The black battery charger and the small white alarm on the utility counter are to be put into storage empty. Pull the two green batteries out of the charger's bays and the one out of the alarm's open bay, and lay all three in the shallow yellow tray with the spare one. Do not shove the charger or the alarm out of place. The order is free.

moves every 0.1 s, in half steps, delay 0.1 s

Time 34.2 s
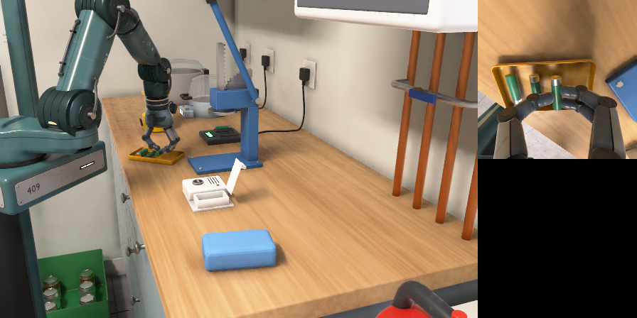C520 R448604554502600506594500467008t500488609i510510610m490511609e428508512

R497504499t500499500i500501500m500501500
Rt500497500i500502500m500502500
Rt500496500i500504500m500504500
R499498498t500496500i500505500m500504500
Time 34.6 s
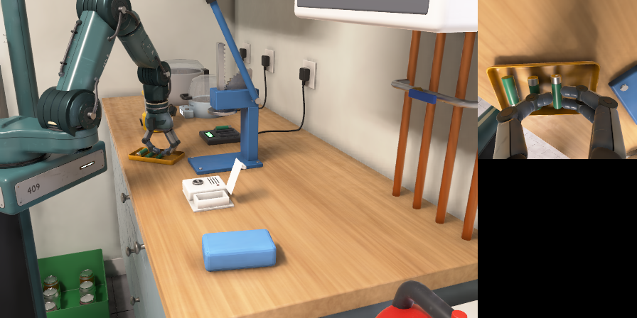C520 R448605554502600506595500467012t500486609i510512610m490512610e428508513

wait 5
Ri500500499
hold
hold
R499480498
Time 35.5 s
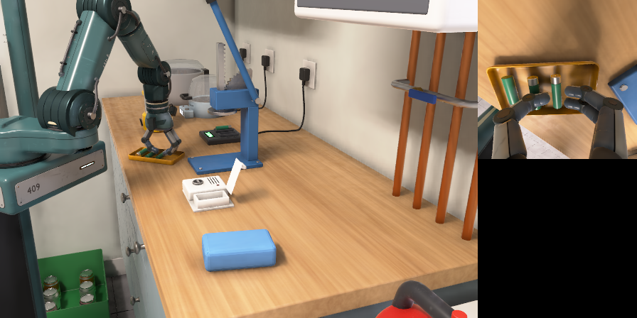C520 R448605554502600506595500467018t500483609i510516609m490515610e428508513

R498458501502502499500
R501444512504506492500
R503442527508512483500m500501499
R506452537513518477500
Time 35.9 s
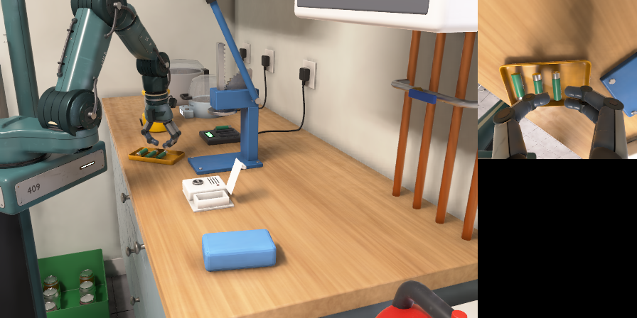C520 R448596556506599508593497464018t500483609i510516609m490515610e424504508

R506466542515520473500m500501500
R507474543516520470500
R510478547516522470500
R513482549518524473500
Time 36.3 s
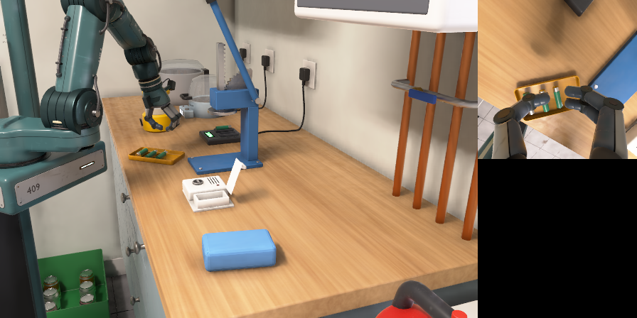C520 R451589565528595516585483450018t500483609i510516609m490516609e420503510

R518484555518526476500
R528488560517528482500
R536494565517532486500
R546500568517534493500
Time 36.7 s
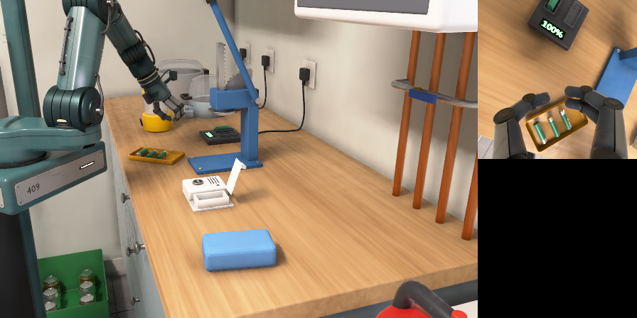C520 R455586576544588520573478435018t500483609i510516609m490516609e420505517

R554506570516534502500
R561512570516534509500
R562514567515534512500
R556512559515530512500
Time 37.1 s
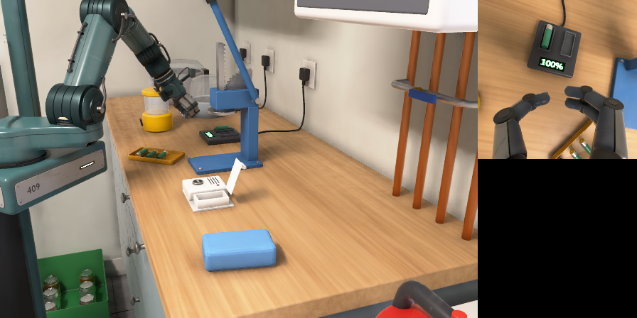C520 R467587592548586517554486417018t500483609i510516609m490516609e425513531

R549510551514526510500
R538508539510520508500
R528506527507514507500
R513502513505508504500
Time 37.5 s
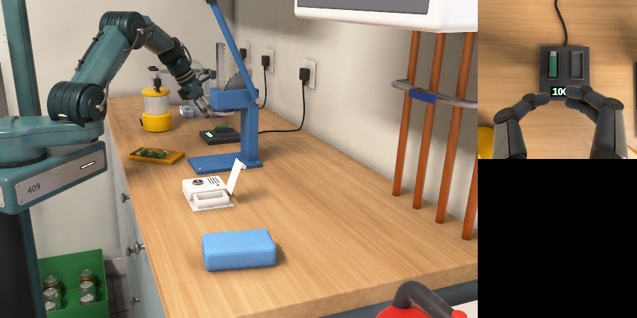C520 R478590604545588515535498407018t500483609i510516609m490516609e431523544

R504500502
hold
hold
hold
hold
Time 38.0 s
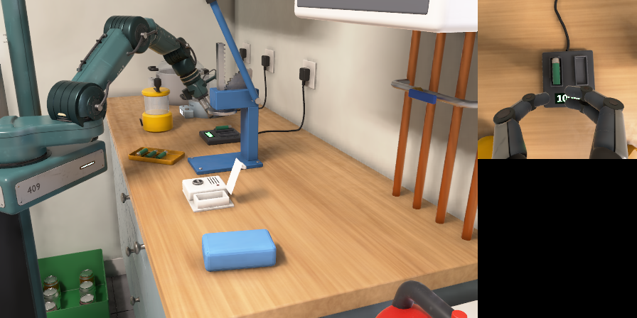C520 R480590605544588516533500406018t500483609i510516609m490516609e432524545

hold
R504506499499500506500
R512514504496500512500
R522524507492500520500
R526530507491500526500
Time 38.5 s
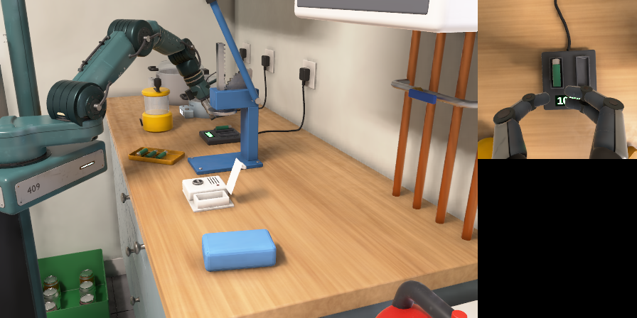C520 R483593606536592512533500406018t500483609i510516609m490516609e435529549

R526532507492500524500
R522532504493500519500
R513530501496500512500
R506524498
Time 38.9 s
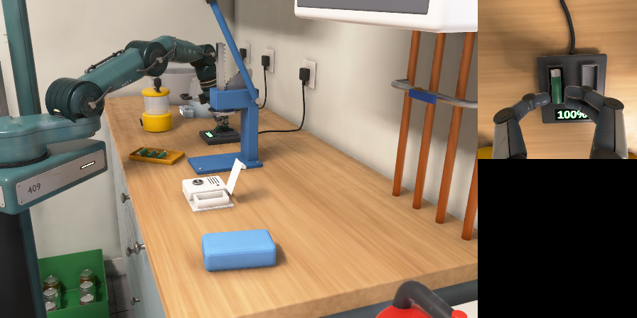C520 R487601608522597508533500406018t500483609i510516609m490516609e440542556

R501514497
hold
Rt500499500
Rt500504500i500496500
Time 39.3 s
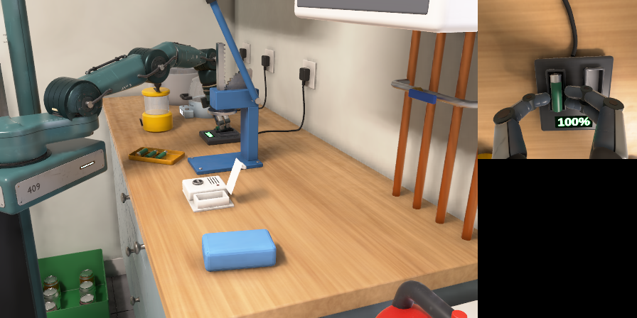C520 R488602608522597508533500406018t500483608i510516609m490516609e441544557

R497500495t500505500i500495500
hold
Rt500503500i500495500
Rt500499500i500499500m500499500
Rt500501499i500498499m500497499
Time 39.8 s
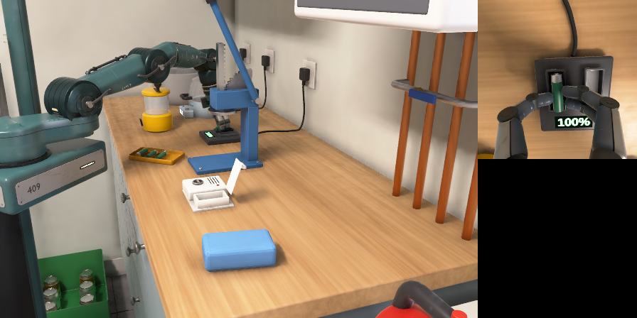C520 R488602608522597508533500406012t500488608i510512609m490516609e441544557

Rt500501498
Rt500503498i500498499m500497499
Ri500498499
hold
